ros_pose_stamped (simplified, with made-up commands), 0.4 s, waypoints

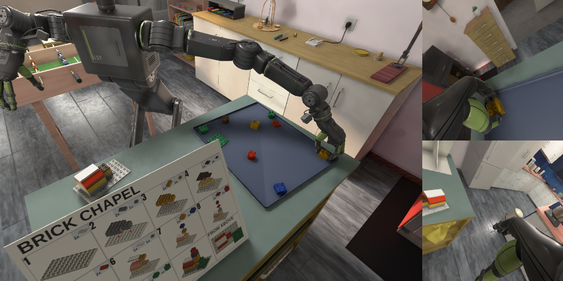R 379 -129 227, 0 0 -100, 100 0 0, 96, tips 15 -12 123, 21 106 124, 4 106 125, -13 107 122, -28 104 102. L 201 875 24, 1 0 -100, -44 -90 -1, 26, tips 16 -28 124, 23 -69 125, 6 -68 125, -10 -40 63, -21 -39 57. Base. Camera 859 588 626, -71 -16 -69, -22 98 1
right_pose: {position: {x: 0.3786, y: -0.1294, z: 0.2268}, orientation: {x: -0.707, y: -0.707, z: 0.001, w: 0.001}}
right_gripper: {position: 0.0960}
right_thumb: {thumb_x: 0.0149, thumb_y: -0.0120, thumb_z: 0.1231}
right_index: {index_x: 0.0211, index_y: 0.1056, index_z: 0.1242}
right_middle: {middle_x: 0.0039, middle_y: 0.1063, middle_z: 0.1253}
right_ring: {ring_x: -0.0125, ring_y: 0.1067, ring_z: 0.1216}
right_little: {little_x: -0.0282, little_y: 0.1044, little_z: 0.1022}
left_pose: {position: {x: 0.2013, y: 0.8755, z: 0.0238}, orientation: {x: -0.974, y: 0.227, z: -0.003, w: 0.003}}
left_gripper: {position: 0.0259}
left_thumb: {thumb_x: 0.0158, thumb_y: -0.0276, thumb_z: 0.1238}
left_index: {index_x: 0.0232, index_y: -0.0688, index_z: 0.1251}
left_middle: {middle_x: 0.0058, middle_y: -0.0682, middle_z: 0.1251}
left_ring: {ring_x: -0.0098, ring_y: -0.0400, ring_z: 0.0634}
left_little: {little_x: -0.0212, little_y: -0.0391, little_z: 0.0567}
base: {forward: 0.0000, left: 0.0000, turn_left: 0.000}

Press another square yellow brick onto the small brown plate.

right_pose: {position: {x: 0.3790, y: -0.1297, z: 0.2266}, orientation: {x: -0.707, y: -0.707, z: 0.001, w: 0.000}}
left_pose: {position: {x: 0.2066, y: 0.8627, z: 0.0624}, orientation: {x: -0.974, y: 0.227, z: -0.003, w: 0.003}}
left_gripper: {position: 0.0109}
left_thumb: {thumb_x: 0.0167, thumb_y: -0.0442, thumb_z: 0.1199}
left_index: {index_x: 0.0228, index_y: -0.0595, index_z: 0.1231}
left_middle: {middle_x: 0.0064, middle_y: -0.0581, middle_z: 0.1223}
left_ring: {ring_x: -0.0098, ring_y: -0.0400, ring_z: 0.0584}
left_little: {little_x: -0.0208, little_y: -0.0399, little_z: 0.0530}
base: {forward: 0.0002, left: 0.0000, turn_left: 0.000}
